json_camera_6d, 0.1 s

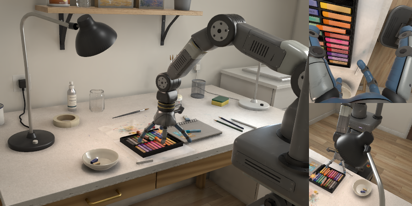R 30 142 1179, -8 94 33, 4 33 -94, 81, tips 0 -97 106, 96 0 108, 0 -2 116, -83 0 118. Camera 560, 5 -95 -31
{"arm": {"position": [0.030, 0.142, 1.179], "rotation": [0.997, 0.059, 0.058, 0.035, 0.331, -0.943], "gripper": 0.081, "thumb": [0.000, -0.097, 0.106], "index": [0.096, 0.000, 0.108], "middle": [0.000, -0.002, 0.116], "ring": [-0.083, 0.000, 0.118]}}

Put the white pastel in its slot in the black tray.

{"arm": {"position": [0.012, 0.159, 1.159], "rotation": [0.950, -0.019, 0.312, 0.300, 0.331, -0.894], "gripper": 0.081, "thumb": [0.000, -0.098, 0.105], "index": [0.098, 0.000, 0.106], "middle": [0.000, -0.002, 0.116], "ring": [-0.083, 0.000, 0.118]}}
